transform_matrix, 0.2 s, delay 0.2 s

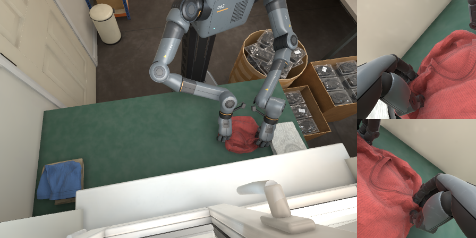R 577 -207 17, -1 -1 -100, 91 -42 -1, 8, tips 18 38 120, 25 61 122, 6 65 123, -14 66 121. L 680 -58 23, 3 0 -100, -84 54 -3, 16, tips 17 -32 122, 25 -63 123, 6 -66 124, -14 -66 121. Base. Camera 743 -566 974, -34 17 -93, 42 91 1
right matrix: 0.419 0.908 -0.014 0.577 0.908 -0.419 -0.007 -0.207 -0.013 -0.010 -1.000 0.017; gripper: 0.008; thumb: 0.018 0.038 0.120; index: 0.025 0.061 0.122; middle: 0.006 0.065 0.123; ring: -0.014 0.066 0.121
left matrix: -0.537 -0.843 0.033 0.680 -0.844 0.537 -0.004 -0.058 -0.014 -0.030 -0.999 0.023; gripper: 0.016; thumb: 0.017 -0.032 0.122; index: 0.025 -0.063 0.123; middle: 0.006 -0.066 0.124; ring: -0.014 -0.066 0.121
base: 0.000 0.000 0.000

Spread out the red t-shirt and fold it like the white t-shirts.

right matrix: 0.419 0.908 -0.012 0.579 0.908 -0.419 -0.009 -0.207 -0.013 -0.007 -1.000 0.013; gripper: 0.000; thumb: 0.020 0.061 0.111; index: 0.024 0.047 0.118; middle: 0.006 0.056 0.121; ring: -0.014 0.060 0.121
left matrix: -0.537 -0.843 0.035 0.684 -0.844 0.537 -0.008 -0.060 -0.013 -0.034 -0.999 0.019; gripper: 0.000; thumb: 0.020 -0.060 0.112; index: 0.024 -0.048 0.119; middle: 0.006 -0.056 0.120; ring: -0.014 -0.060 0.120
base: 0.000 0.000 -0.001
